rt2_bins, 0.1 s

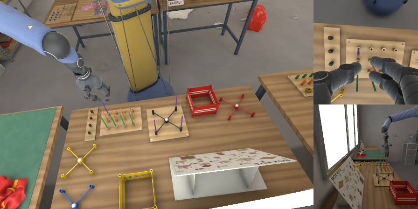R 458 -493 194, -2 10 -99, 42 90 9, 14, tips 0 -19 177, 15 17 178, -15 17 178. Base. Camera 1109 -500 869, -53 27 -80, 53 85 -7

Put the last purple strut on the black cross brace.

0 126 126 126 128 128 128 231 128 128 128 128 128 128 128 128 128 128 128 128
